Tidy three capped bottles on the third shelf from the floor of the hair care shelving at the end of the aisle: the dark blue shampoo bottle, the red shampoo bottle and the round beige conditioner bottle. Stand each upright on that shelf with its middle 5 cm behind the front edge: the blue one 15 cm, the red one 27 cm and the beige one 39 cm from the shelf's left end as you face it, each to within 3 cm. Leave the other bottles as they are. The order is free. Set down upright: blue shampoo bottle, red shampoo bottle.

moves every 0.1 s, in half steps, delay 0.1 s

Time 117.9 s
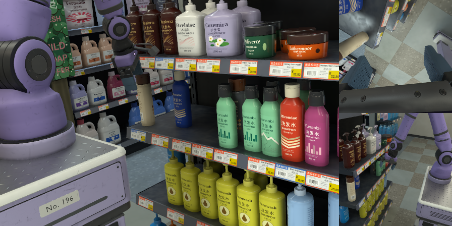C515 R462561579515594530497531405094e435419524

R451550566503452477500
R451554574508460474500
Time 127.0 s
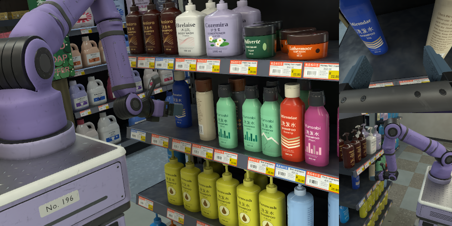C515 R488590599569527567570499428091e437475581

R463496583503500498500
R496496586503500498500
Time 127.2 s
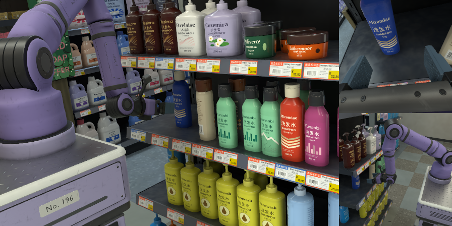C515 R483590610570525567569500428094e432474582

R522496568
R531498544
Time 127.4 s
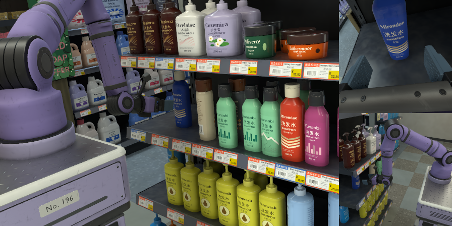C515 R485590616570524567569500428094e432475582

R523498519
hold
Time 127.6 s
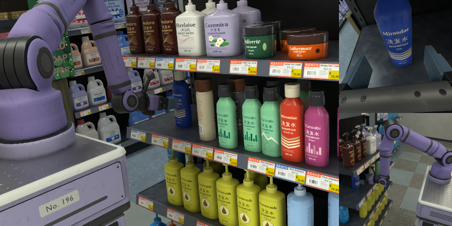C515 R488590619570524567569500428094e433475582

R499496498
hold
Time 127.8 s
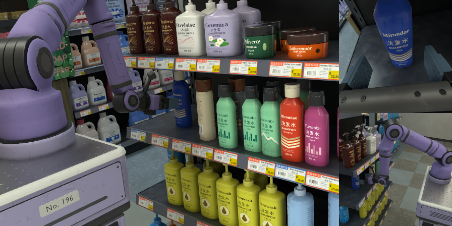C515 R488590619570524567570500428094e433475582

R503498501
R519500512498500501500
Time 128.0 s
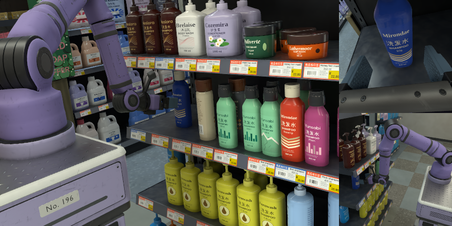C515 R488590619570525567570500428094e433475582

R538500524
R549500536499498503500
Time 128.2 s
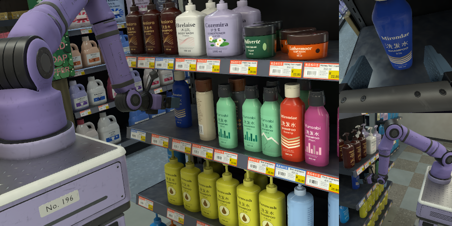C515 R492590622570525567569500428094e435476582

R552498541
R546496538
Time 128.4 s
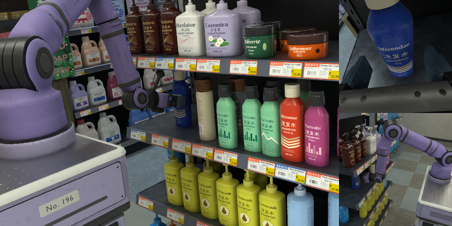C515 R498591627569526568570500429094e438477582

R536496532
R525496522
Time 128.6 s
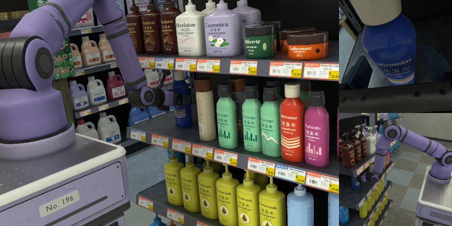C515 R502590631569526568570500429094e440478582

R514498512
R503498505
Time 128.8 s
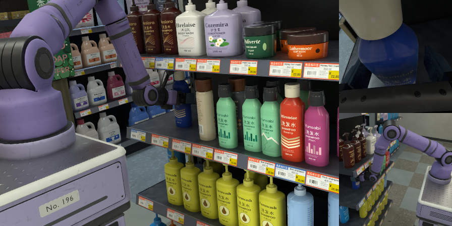C515 R504590633569526568570500429094e441478582

hold
hold
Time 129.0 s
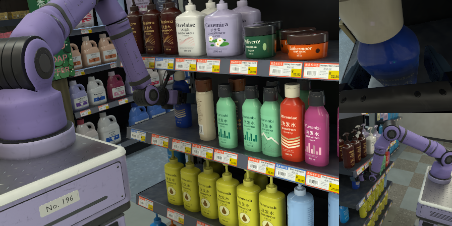C515 R504591633569526568570500429094e441478582

R499498498500500500464
hold
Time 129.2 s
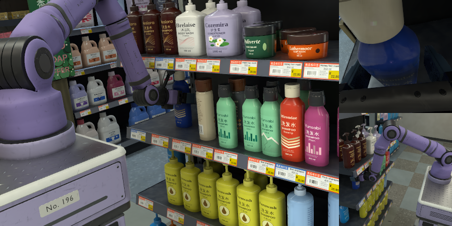C515 R504591633569526568570500429080e441478582

hold
hold
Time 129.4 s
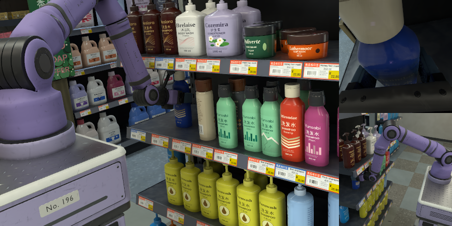C515 R504591633569526568570500429066e441478582

R499496498
R498486497
R497476495500500500491
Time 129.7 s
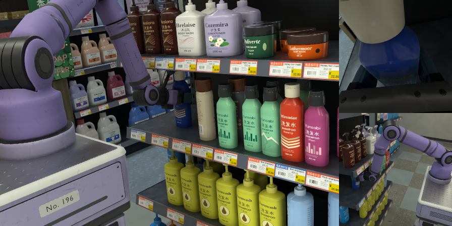C515 R504590633569527568570500429066e441478581

R495478496
R496486498
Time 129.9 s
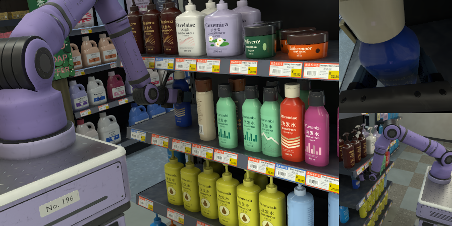C515 R504588632569527568570500429066e441476580

hold
hold
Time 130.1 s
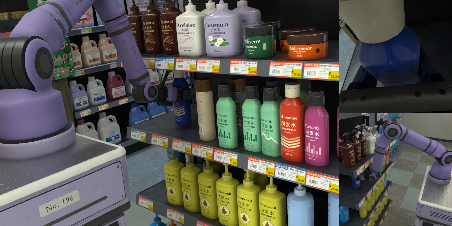C515 R504588632569527568570500429066e440475580

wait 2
R477496497
R454498497
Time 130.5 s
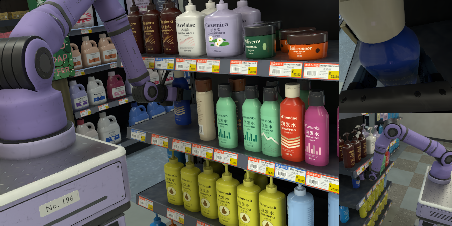C515 R503588632569527567570500429066e439475581

R432498499e453498511
R424500497
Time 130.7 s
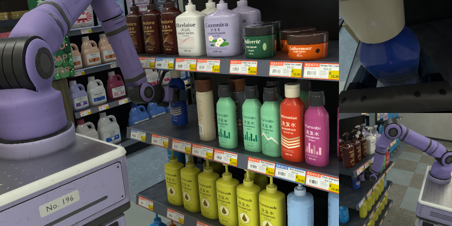C515 R497588632569527567570500429066e435475582

R425502498
R441504498
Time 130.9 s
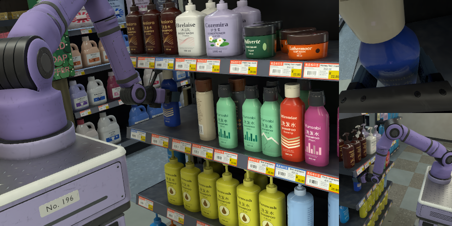C515 R489588632569527567570500429066e430474583

R463508501
R486512499
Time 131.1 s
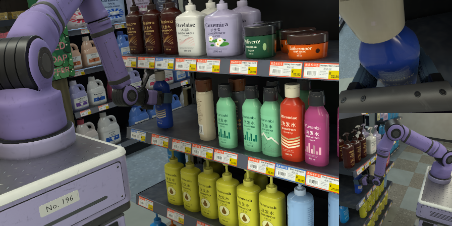C515 R483589632569527567570500429066e427475583

R497506499
R499502498500500500520
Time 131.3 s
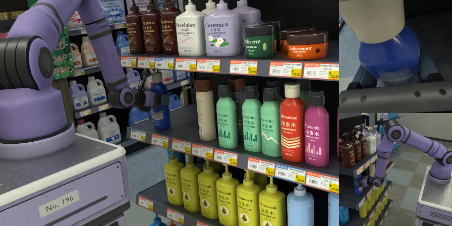C515 R482590632569526567570500429066e427476584

hold
hold
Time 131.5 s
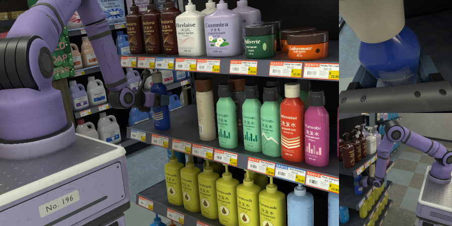C515 R482591632569526567570500429078e427476584

hold
R499498498
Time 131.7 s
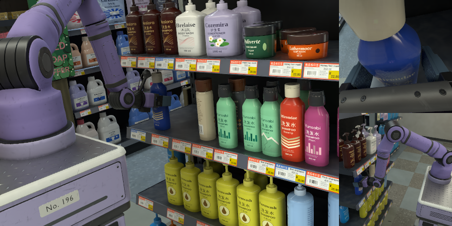C515 R482591632569526567570500429086e427476584

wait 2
R481494479502500499500
R459490455
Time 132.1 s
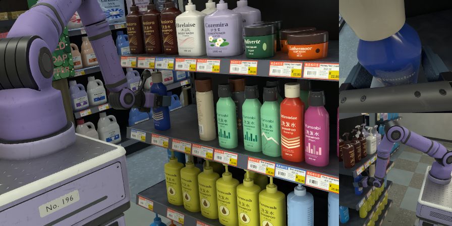C515 R481591631569526568570500429086e426476584

R447486434503500498500
R450484420502500496497
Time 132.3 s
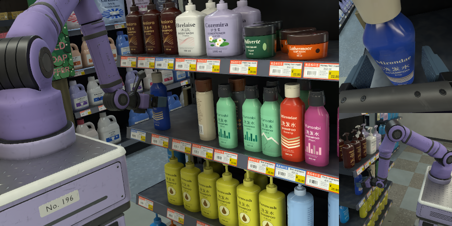C515 R475589624569525568570500429086e423474583

R481482413504500495500
R523482410504500495500
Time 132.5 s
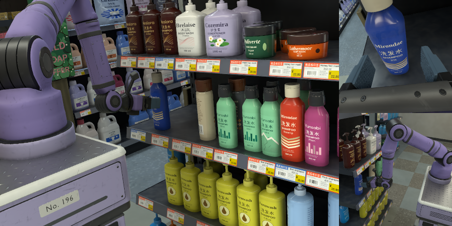C515 R472587614569523568570500429083e422473583

R555484412504502495500
R568484418504502495495
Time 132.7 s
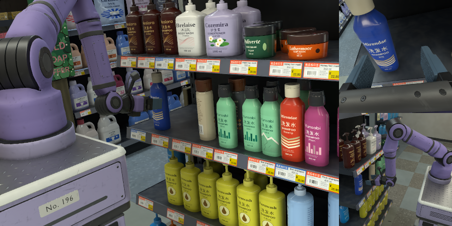C515 R478586605570521568570500428083e426473582

R572486422504500495500
R574486421504500495500
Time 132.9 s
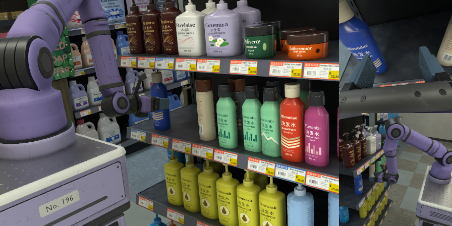C515 R486585597570519569570500428078e433474582

R572484422504500495500
R572484422504500495495
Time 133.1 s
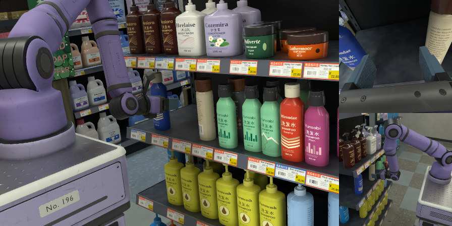C515 R494583588571517569570500429078e440475581

R571486420504500495500e563522488
R571484423504500495500e562522487
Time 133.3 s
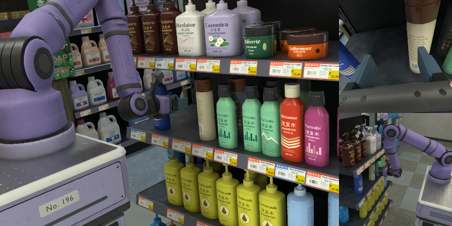C515 R502582580571514569570500429073e447478579

R571484423504500495500e568522481
R572484422504500495495e570522477
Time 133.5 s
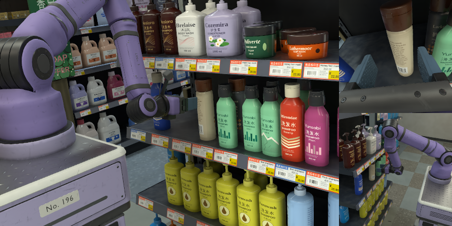C515 R510580571571512569570500429073e454480577

R572484422504500495500e571522474
R571486423504500495500e571522471
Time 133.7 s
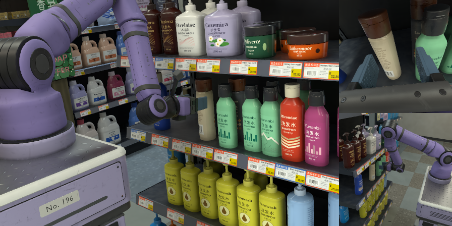C515 R518579563571510570570500429068e462482574

R571484423504502495500e569522468
R572484422504502495495e569522464
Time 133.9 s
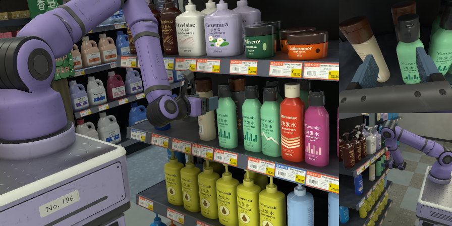C515 R526577555571508570570500428068e470484571

R571484423504500495500e568522462
R570484421504500495500e566522458
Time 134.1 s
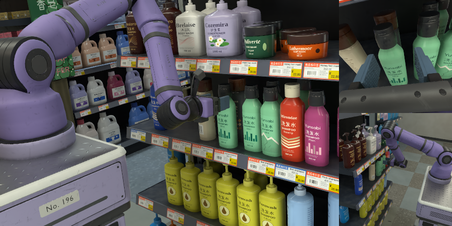C515 R534576546571506570570500428063e477487567

R571484423504500495500e564520455
R571484423504500495495e562520452
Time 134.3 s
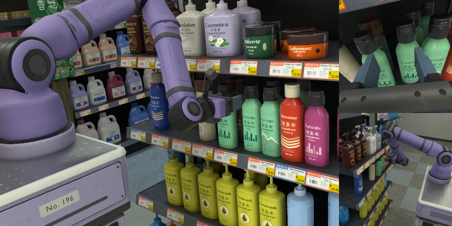C515 R542574538571503570570500429063e484489562

R571484423504500495500e560520448
R568484422505500497497e557518447
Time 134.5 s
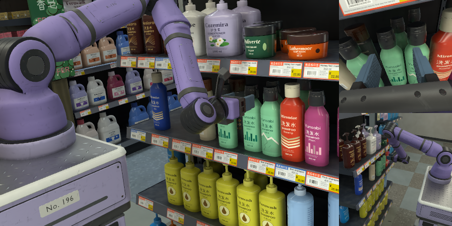C515 R550573530571501570570500429058e491491556

R569484424505500497500e553518445
R566484428504502495500e549516445
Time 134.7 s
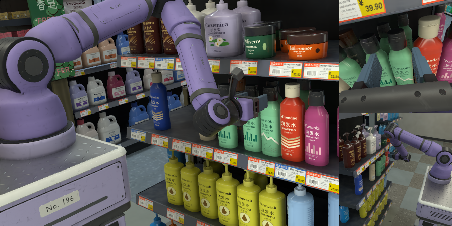C515 R558571521571499570570500429055e497493550

R553488441502502496500
R536490455501500497500
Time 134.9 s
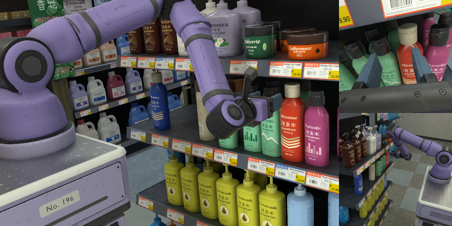C515 R564570515572497570570500428055e502494545

R519492477
R505496492
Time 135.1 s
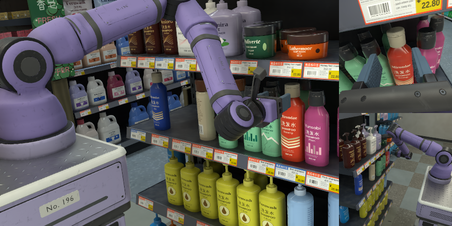C515 R567570512571497570570500429055e504495542

hold
hold
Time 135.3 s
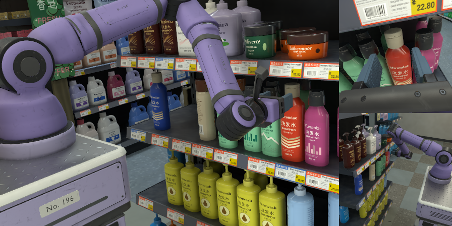C515 R567570512571497570570500429055e504495542

hold
hold
R497498502
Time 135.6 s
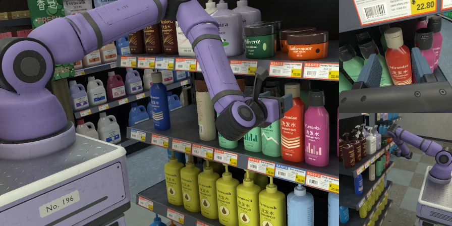C515 R567570512571497570570500429055e504495542

R495498503
hold
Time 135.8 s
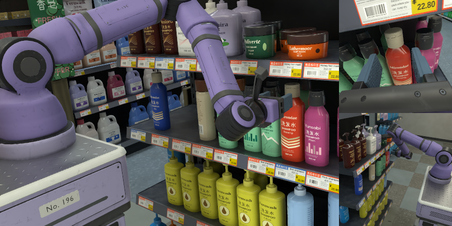C515 R567570512571497570570500429055e503495542

hold
hold
R515490517508500493500
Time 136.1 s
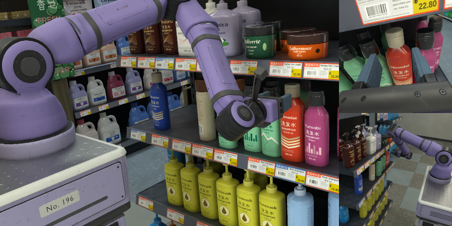C515 R567570512571497570570500429055e503495543

R532484534512500488500
R540484539510500489500e498500504
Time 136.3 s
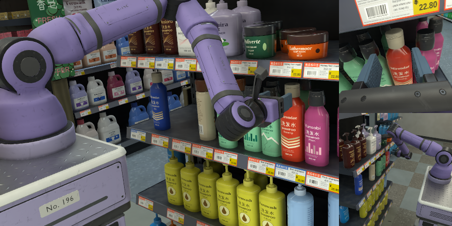C515 R570568516571491570570500429055e504494542

R540488539508500493500
R536494537
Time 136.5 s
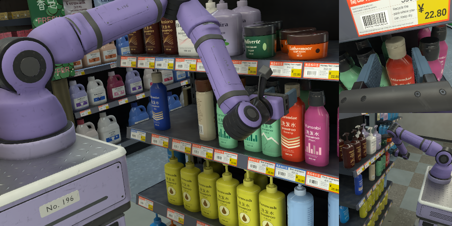C515 R574568519571487570570500429055e503495543

R531496533
R522498524
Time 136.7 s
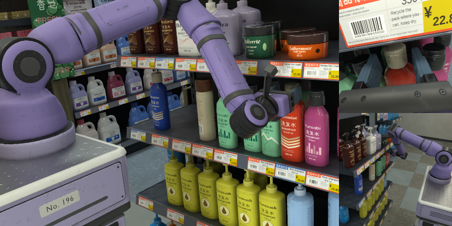C515 R578567523571486569570500429055e503494543

R514496515
R506496506
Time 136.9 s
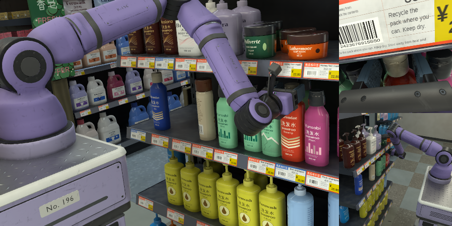C515 R580567526571486569570500429055e503494543

hold
R497498499
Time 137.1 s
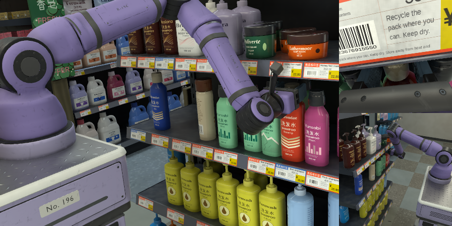C515 R581567526571486569570500429055e503494543

R497498499500502500474
hold
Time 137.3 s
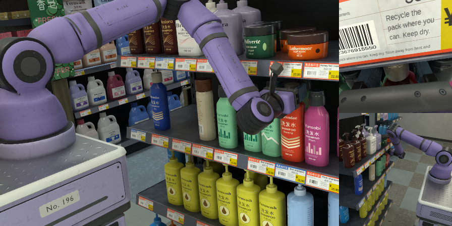C515 R581567526571486569570500428054e503494543

hold
hold
